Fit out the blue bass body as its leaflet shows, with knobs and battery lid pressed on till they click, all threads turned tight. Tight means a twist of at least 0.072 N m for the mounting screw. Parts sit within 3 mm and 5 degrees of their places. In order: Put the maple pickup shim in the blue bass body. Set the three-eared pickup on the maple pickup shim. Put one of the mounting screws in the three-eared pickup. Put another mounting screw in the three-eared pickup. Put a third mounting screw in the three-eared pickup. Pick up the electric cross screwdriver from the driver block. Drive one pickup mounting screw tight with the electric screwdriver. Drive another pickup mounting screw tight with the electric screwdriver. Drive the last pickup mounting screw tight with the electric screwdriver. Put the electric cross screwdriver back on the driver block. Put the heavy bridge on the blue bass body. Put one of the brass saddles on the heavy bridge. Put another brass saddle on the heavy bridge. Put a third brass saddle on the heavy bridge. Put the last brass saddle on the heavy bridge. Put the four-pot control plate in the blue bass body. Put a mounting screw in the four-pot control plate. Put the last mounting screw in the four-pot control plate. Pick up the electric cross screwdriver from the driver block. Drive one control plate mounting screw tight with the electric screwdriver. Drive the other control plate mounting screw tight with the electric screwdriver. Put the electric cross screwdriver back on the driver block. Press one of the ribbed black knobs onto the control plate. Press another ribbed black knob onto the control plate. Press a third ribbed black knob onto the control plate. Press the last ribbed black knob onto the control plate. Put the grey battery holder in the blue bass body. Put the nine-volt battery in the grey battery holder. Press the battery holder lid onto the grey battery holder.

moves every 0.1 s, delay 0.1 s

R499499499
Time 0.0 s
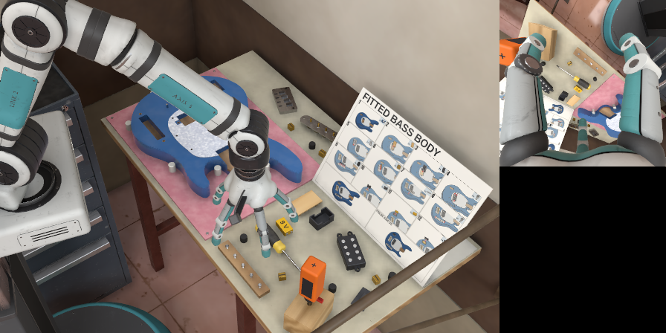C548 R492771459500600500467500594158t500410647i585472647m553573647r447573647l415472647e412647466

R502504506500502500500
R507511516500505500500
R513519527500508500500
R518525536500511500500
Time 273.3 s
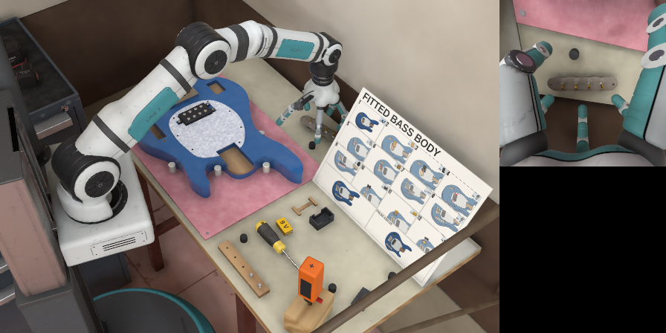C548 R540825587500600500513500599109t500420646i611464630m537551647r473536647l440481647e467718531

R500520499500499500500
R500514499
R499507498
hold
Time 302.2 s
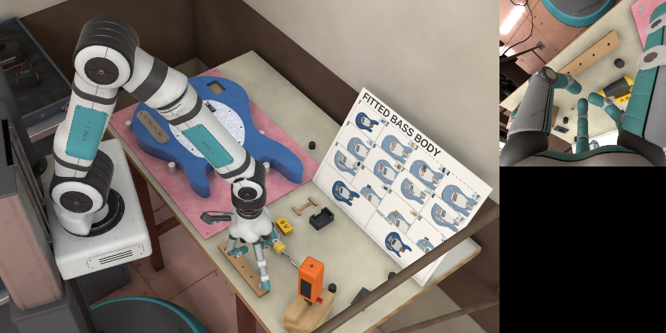C548 R493819468500600501582499558018t500483632i613463629m510514633r490514632l387464629e434674472

R513517463
R507520481
R503516494
R500507498
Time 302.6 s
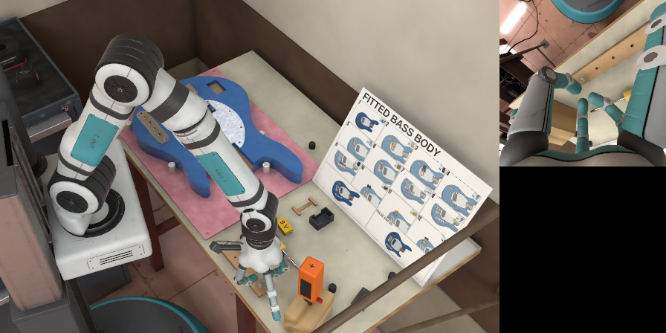C548 R497826458500600501581500558018t500483632i613463629m510514633r490514632l387464629e443678467

R499501499
hold
hold
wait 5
R499506500
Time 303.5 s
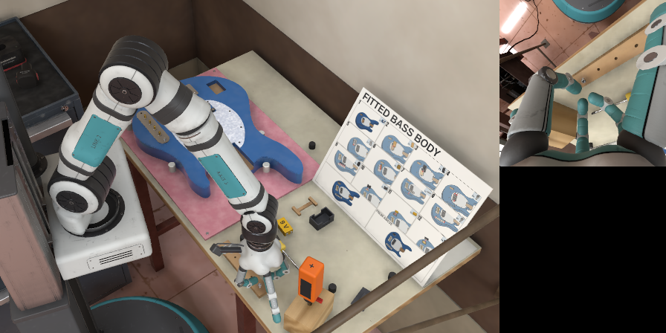C548 R497827458500600500582500558018t500483632i613463629m510514633r490514632l387464629e444678467

R498513500
R498514500
R498513500
R499511500
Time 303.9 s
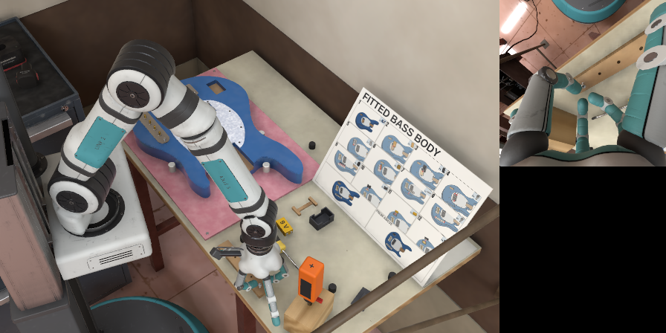C548 R497833458500600500582500558018t500483632i613463629m510514633r490514632l387464629e448681466

R499509500
hold
R499501499
hold
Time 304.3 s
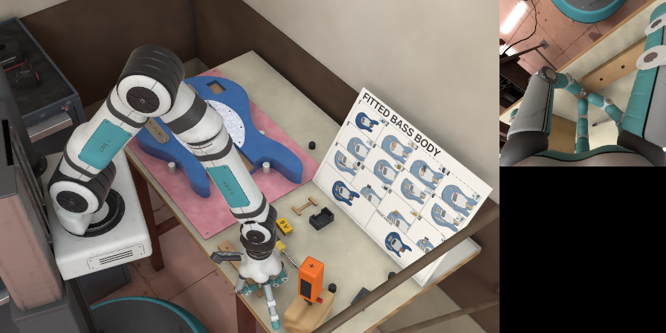C548 R497835458500600500582500558018t500483632i613463629m510514633r490514632l387464629e451682466

hold
Rt500501500m499498500r501499500
Rt500505500m497496500r503496500
Rm497496500
Rt500505500m497496500r503496500
Rt500505500m497496500r503496500
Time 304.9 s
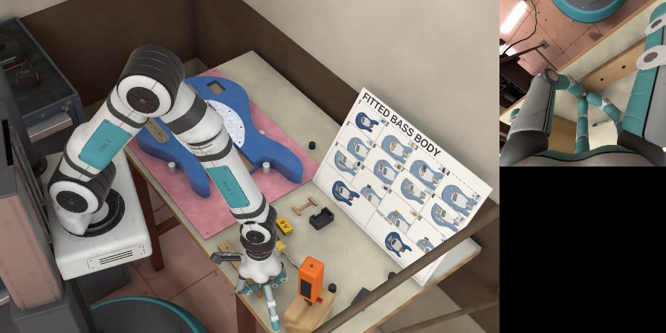C548 R496835458500600500582500558009t500488632i613463629m507510633r493510633l387464629e451682466

Rt500505500m497496499r503496500
Rt500501500m499499499r503496500
Rt500501499m498498498r501499498
Rt500503497i497501503m497497497r502498497l503501503
